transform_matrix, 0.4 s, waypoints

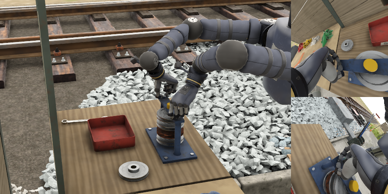R 528 -105 168, -1 0 -100, -76 -65 0, 5, tips 18 32 107, 18 59 109, 6 45 63, -10 42 56, -22 42 51. L 495 83 168, 0 -1 -100, -76 -65 0, 5, tips 18 -32 107, 18 -60 109, 6 -45 62, -10 -42 56, -22 -42 51. Base. Camera 715 1505 929, -6 -90 -42, -100 7 -1
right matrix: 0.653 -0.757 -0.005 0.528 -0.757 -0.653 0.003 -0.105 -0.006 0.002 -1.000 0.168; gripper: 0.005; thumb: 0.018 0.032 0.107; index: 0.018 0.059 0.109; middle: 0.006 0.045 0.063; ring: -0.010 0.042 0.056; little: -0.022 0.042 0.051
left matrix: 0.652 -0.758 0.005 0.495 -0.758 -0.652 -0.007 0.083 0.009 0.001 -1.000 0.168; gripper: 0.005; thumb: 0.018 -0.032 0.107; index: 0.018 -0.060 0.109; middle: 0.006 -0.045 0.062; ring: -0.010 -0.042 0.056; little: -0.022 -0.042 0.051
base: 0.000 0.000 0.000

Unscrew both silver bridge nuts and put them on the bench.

right matrix: 0.514 -0.858 -0.001 0.528 -0.858 -0.514 -0.001 -0.105 0.001 0.002 -1.000 0.166; gripper: 0.010; thumb: 0.018 0.028 0.108; index: 0.018 0.063 0.109; ring: -0.010 0.042 0.057; little: -0.021 0.041 0.052
left matrix: 0.516 -0.857 -0.001 0.496 -0.857 -0.516 -0.002 0.084 0.001 0.002 -1.000 0.166; gripper: 0.010; thumb: 0.018 -0.028 0.107; index: 0.018 -0.063 0.109; middle: 0.006 -0.044 0.063; ring: -0.011 -0.042 0.056
